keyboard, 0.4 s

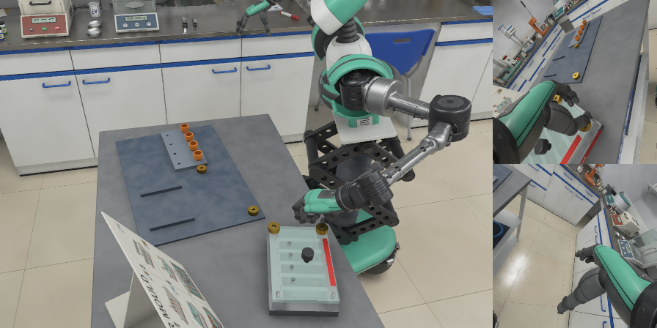R 48 639 1681, 0 100 0, -100 0 2, 96, tips 15 -12 123, 21 106 124, 4 106 125, -13 107 122, -28 104 102. L 189 766 756, -7 100 6, 86 9 -50, 30, tips 34 -29 121, 23 -74 125, 6 -74 125, -10 -40 66, -21 -39 60. Base. Camera 844, 2 61 79, 100 -3 0

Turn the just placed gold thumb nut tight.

L> a17 w28 z24 thumb -11 7 -1
